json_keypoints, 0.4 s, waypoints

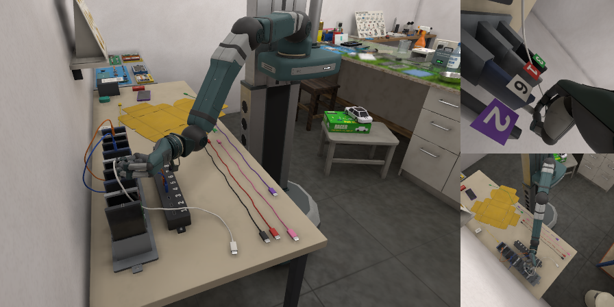R 466 -730 188, -10 -99 7, 99 -9 12, 0, tips 15 41 107, 19 53 110, 6 45 62. Base. Camera 1076 -691 556, -79 32 -51, 38 93 0
{"arm": {"points": [477.7, -611.1, 179.8, 455.9, -729.3, 186.6, 475.7, -731.1, 188.9], "thumb": [15.5, 40.7, 107.3], "index": [18.8, 53.5, 109.6], "middle": [6.5, 44.9, 62.3]}, "base": [0.0, 0.0, 0.000]}

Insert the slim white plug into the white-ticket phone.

{"arm": {"points": [476.8, -611.0, 179.6, 451.6, -728.9, 186.1, 478.2, -731.3, 189.2], "thumb": [18.0, 30.2, 107.9], "index": [17.7, 63.4, 107.9], "middle": [6.5, 43.5, 71.1]}}
